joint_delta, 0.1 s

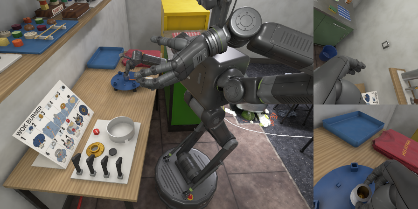R joints -26 30 41 118 5 -87 90, 234 -616 118, 37 -10 -93, -26 -97 0, 22, tips 14 21 124, 14 72 126, 6 45 62, -10 43 56, -22 42 51. L joints 17 124 31 124 -80 50 -28, 378 216 684, 68 -72 -16, -63 -68 37, 96, tips 15 12 123, 21 -106 124, 4 -106 125, -13 -107 122, -28 -104 102. Torso joints 381. Base. Camera 527 593 901, -30 -67 -68, -91 42 -1

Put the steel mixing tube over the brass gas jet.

R506517521531524458482506t501494500i501506500m500499502r500499502l500499501 B500500500
